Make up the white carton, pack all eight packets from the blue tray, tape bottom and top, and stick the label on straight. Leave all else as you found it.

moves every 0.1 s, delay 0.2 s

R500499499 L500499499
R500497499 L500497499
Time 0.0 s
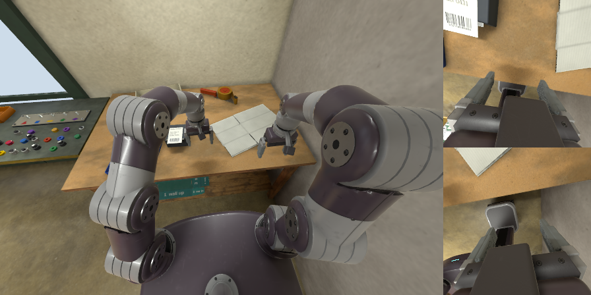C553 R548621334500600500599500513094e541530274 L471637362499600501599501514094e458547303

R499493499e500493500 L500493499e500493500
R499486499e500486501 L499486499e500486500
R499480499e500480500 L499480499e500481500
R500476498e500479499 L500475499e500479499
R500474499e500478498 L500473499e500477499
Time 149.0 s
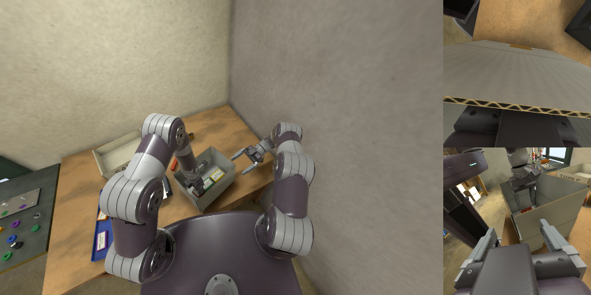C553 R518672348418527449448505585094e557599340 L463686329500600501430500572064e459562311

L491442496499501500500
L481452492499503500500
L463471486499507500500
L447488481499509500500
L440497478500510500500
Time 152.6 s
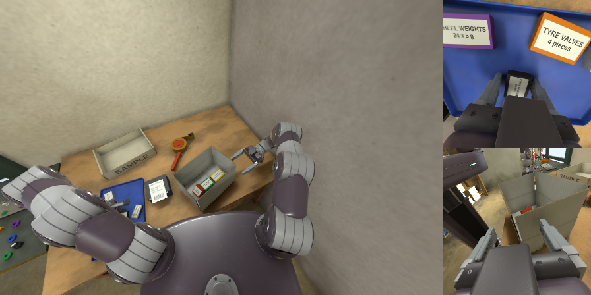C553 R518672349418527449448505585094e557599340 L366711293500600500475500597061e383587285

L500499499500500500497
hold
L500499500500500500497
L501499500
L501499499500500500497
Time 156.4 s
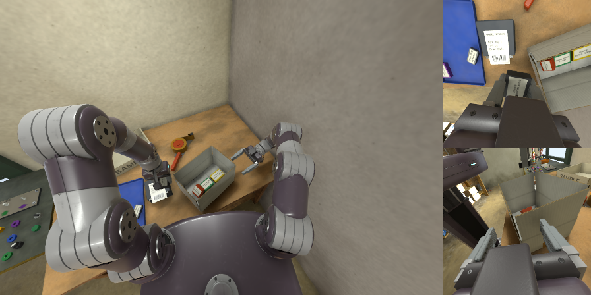C553 R518672349418527449448505585094e557599340 L437658324499600499600502509046e442541289

L557500523500539498500
L558500523501539498500
L556502522501537498500
L545513517500530499500
L531523512500521499500
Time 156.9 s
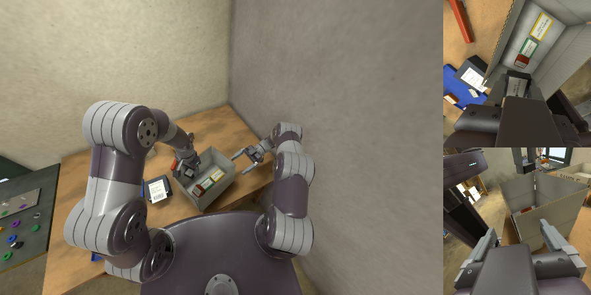C553 R518672348418527449448505585094e556599340 L469659337499600500578501438046e457545296

L516518507501512498500
L505507502
hold
L500499498500500500500
L500499499
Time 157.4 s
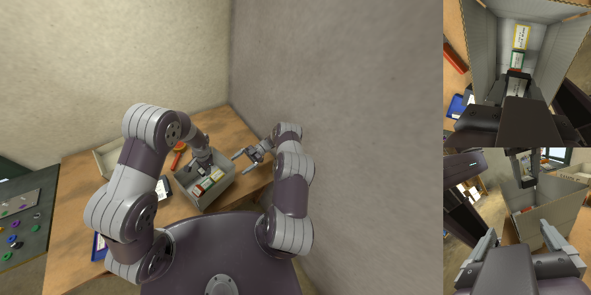C553 R518672348418527449448505585094e557599340 L475665340500600500569500427046e463551301

hold
hold
hold
L498499499
L497499499
hold
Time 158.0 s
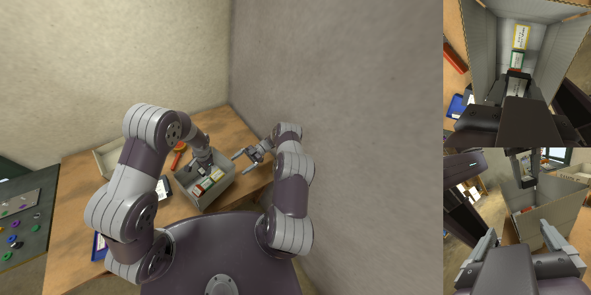C553 R518672348418527449448505585094e557599340 L475665340500600500568500427046e463551302

hold
hold
L499522499
L499545499
L499555499
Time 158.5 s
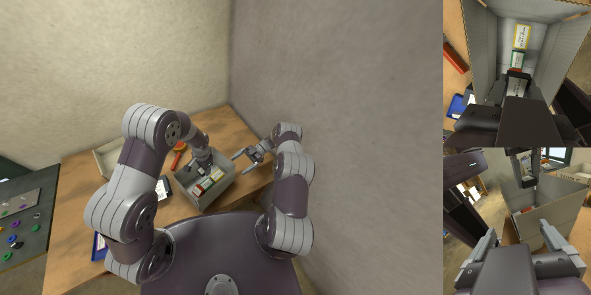C553 R518672349418527449448505585094e557599340 L475671340500600499568500427046e463553304

L499554499
L499550498
L499545498
L499534498
L499521499
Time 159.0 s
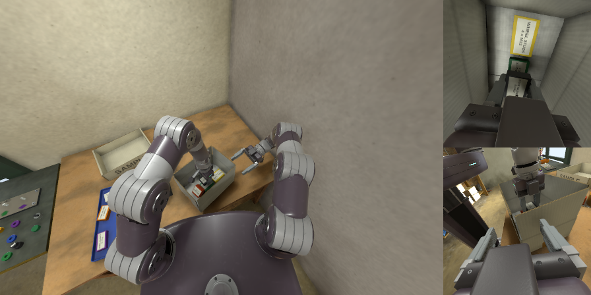C553 R518672348418527449448505586094e557599340 L475698340500600499568499427046e468574316

L499509499
L499503498501500500512
hold
hold
hold
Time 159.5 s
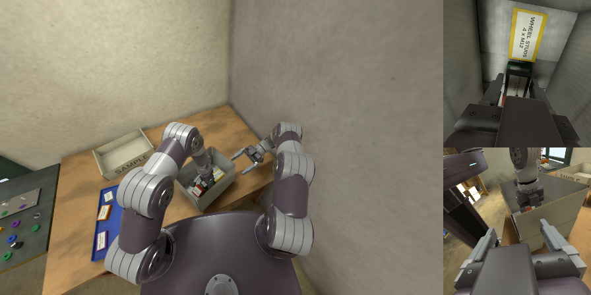C553 R518672348418527449448505585094e557599340 L475702340500600500568500427058e468579318

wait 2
L499483499
L499465499
L500449499
L500440499
L500435499
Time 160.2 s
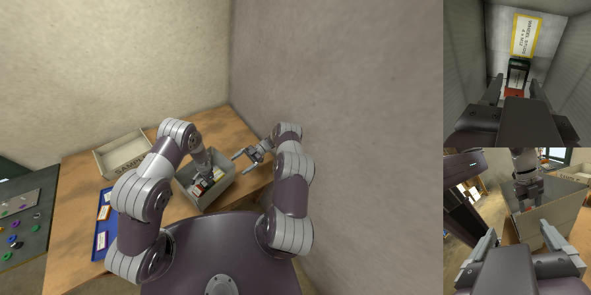C553 R518672348418527449448505585094e557599340 L475690340500600500568501427058e467568313

L497438498499499500503
L487448494499493500500
L474461488499485500506
L457479482499475500500
L445492477499468500506
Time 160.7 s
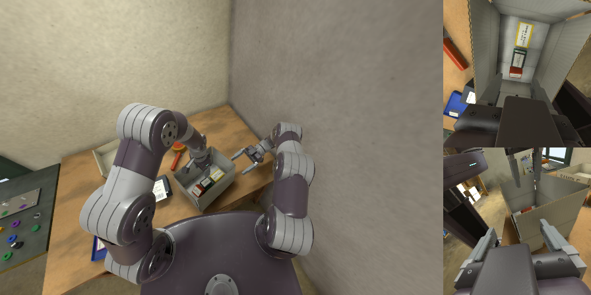C553 R518672348418527449448505585094e556599340 L469661338500600501576500435067e459547298

L440498474499465500500
L438499473499464501505
L439500473499463501500
L440502473499463501503
L440506473499461502500
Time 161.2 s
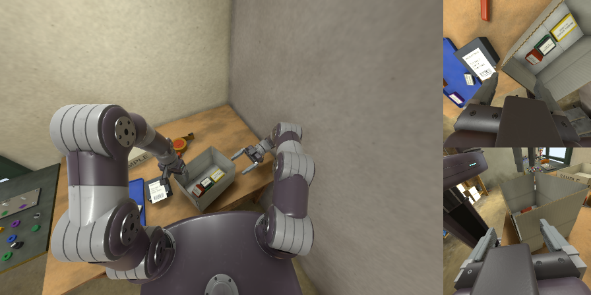C553 R518672349418527449448505585094e557599340 L439659325501600500600499492078e443542290

L441510474499459502500
L443515475500457501500
L443521475500455501500
L446528475499455502500
L450533477499457502500
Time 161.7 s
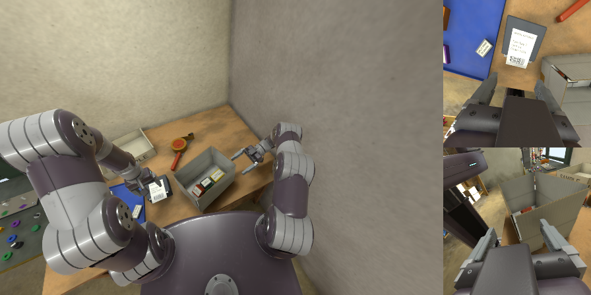C553 R518672349418527449448505586094e557599340 L408666312501600501577498564081e424546287

L453539479499460502500
L457544481499464501500
L466547484500471501500
L475546487500478502500
L487528492500488502500
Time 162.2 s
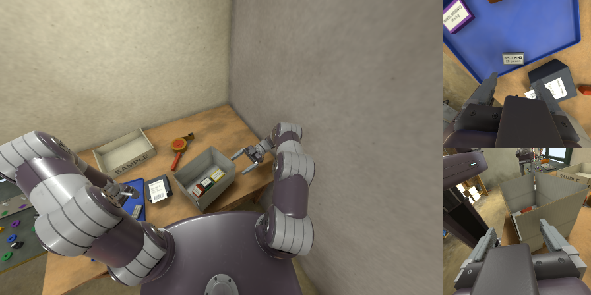C553 R518672349418528449448505586094e557599340 L385688302501600500519500598081e401564289

L496510496500495501500
hold
hold
hold
hold
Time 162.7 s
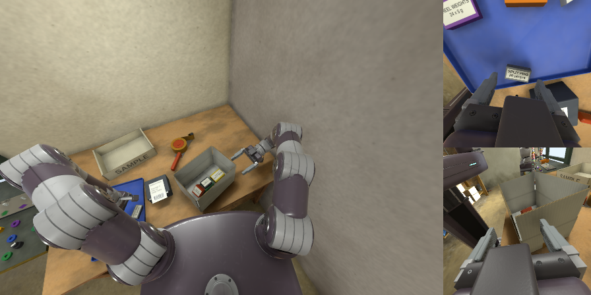C553 R518672349418527449448505585094e557599340 L382695300500600500507500600081e396571290

hold
L501499500
hold
L501499499
hold
hold
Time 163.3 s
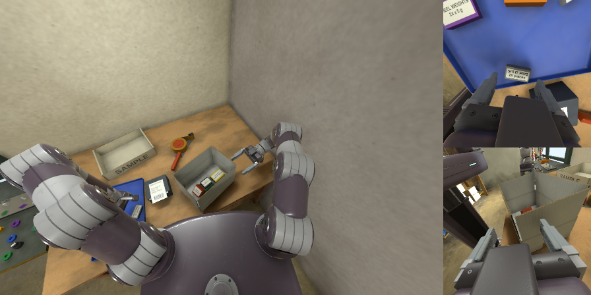C553 R518672349418527449448505585094e557599340 L382695300500600500507500600081e396571290

L501504499500501500497
L502511498500501500496
L502522498
L501531499
L500530499
L500522499
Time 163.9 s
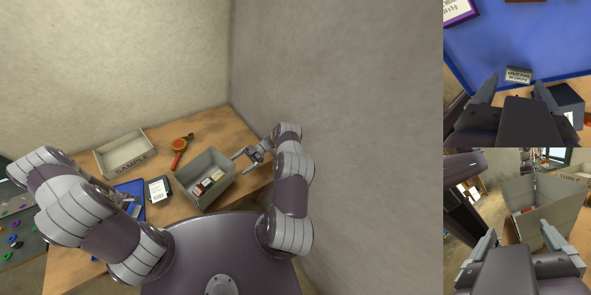C553 R518672349418527449448505585094e557599340 L382703300500600500508500600077e393579292

L501511499
L501502499
L501499499
L501499499500500500497
hold
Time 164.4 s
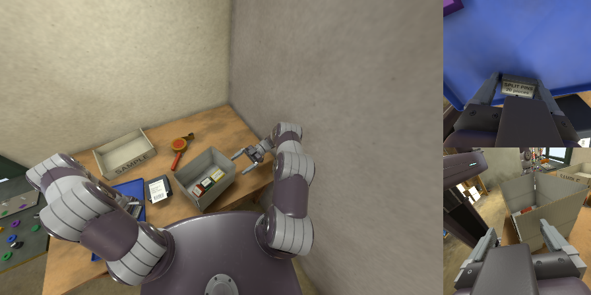C553 R518672349418527449448505585094e557599340 L382711300500600500508500600077e392585293

hold
L500499499500500500497
hold
L500499499500500500497
hold
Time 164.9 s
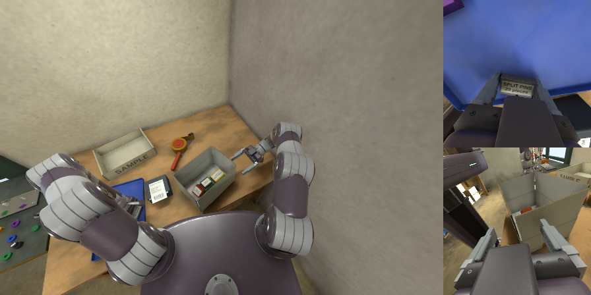C553 R518672349418527449448505585094e557599340 L382711300500600500508500600071e392585293

L501499500500500501497
hold
hold
L500499499500500500500
hold
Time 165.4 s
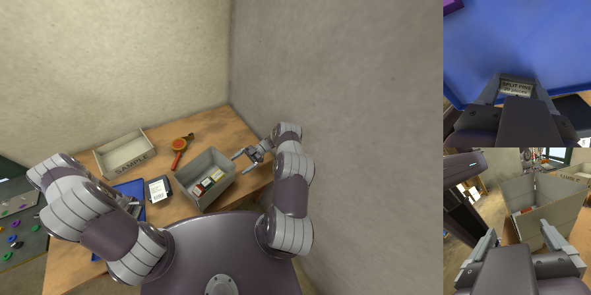C553 R518672349418527449448505585094e557599340 L383711300500600500508500600066e392585293

hold
L500486499
L501472500500502500500
L508458503500507500500
L517450506500514500500
L526448510500522500500
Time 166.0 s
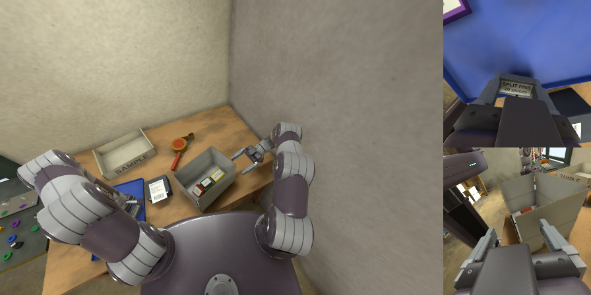C553 R518672349418527449448505585094e557599340 L385697301499600500515500599066e396575292

L533450513500527499500
L537453515500531499500
L539457516500533499500
L543460518500536499500
L546464518500538499500
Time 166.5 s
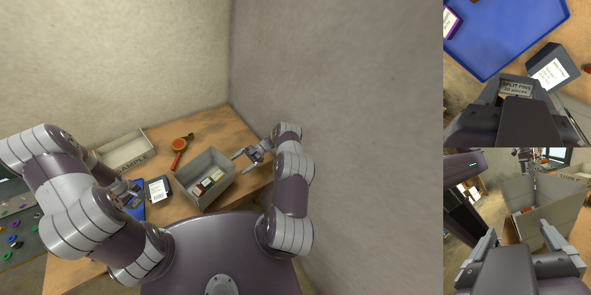C553 R518672349418527449448505585094e557599340 L400675308499600500559501581066e416552290

L548469520500540499500
L551475521499540498500
L553482522499539498500
L554487522500537498500
L555493522500535498500
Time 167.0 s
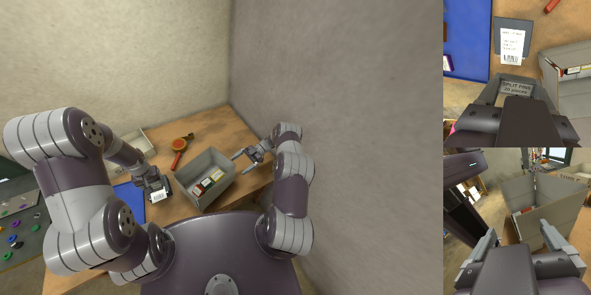C553 R518672349418527449448505585094e557599340 L429659320499600500599501515066e437542287

L556497523500534499500
L558499524500533499500
L558499523500533498500
L558500523500533498500
L555502522501532498500
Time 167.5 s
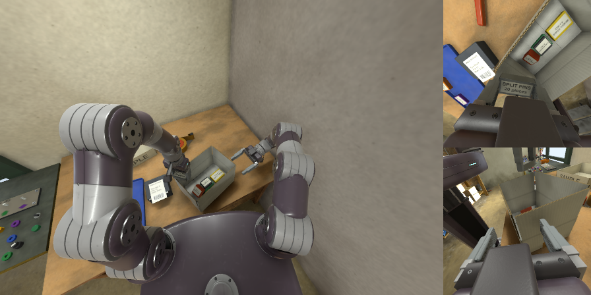C553 R518672349418527449448505585094e557599340 L455658332498600499592501461066e452543293

L545514517501526498500
L532523512500519499500
L516518506500510499500
L505507502
hold
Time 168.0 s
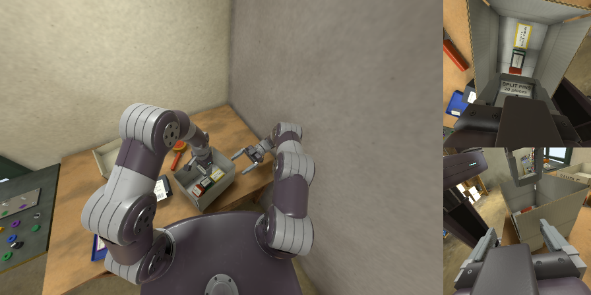C553 R518672348418527449448505585094e556599340 L475665340499600499569500427066e463552301

hold
hold
hold
L500520499
L499540499
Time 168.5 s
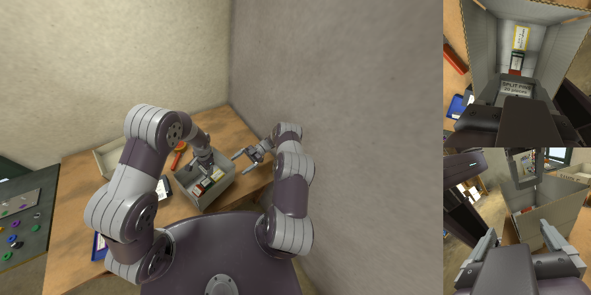C553 R518672348418527449448505585094e557599340 L476665341500600500569500427066e463552302

L499549499
L499549499
L499544498
L498539497
L499528497
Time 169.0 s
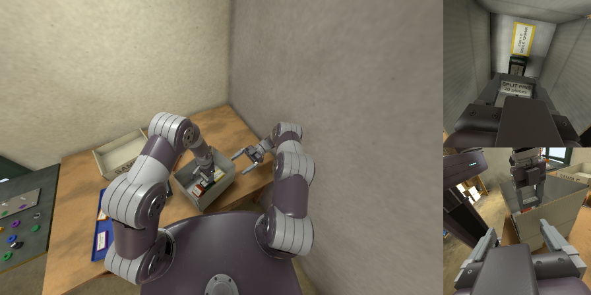C553 R518672348418527449448505586094e557599340 L476689341500600499569500427066e467568313

L499517498
L499508499
L499503499501500500512
hold
hold
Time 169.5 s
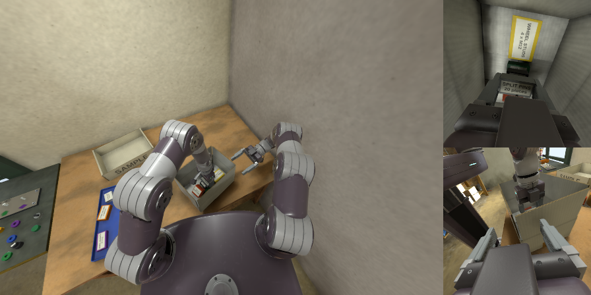C553 R518672348418527449448505585094e557599340 L476698341500600500569500427078e468576316

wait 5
L499499499
hold
hold
L499483498
L499465499
L499449499
L499439499
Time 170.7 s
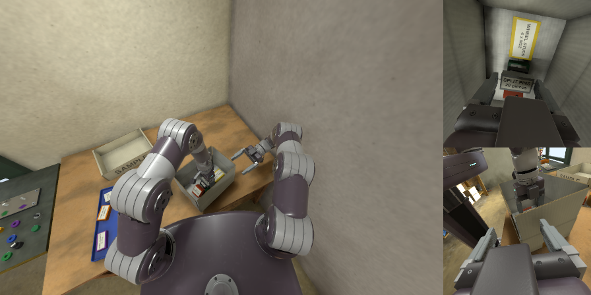C553 R518672348418527449448505585094e557599340 L476691340500600500569500427078e467570313

L497437499
L492443498499498500497
L476459496499493500496
L458476493499487500500
L444489491499483500497
